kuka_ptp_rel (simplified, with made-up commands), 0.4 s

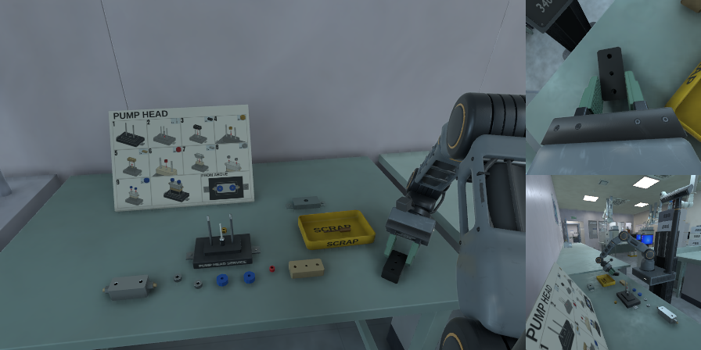R joints 20 48 92 15 88 12, 420 -78 26, -59 48 -65, 63 78 0, 36. Torso joints 456. Base. Camera -86 253 544, 87 -3 -49, -5 -100 -2

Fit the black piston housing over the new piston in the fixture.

PTP_REL {A1 -0.30, A2 -5.31, A3 2.43, A4 2.89, A5 1.95, A6 3.30}
GRIP(0.0)
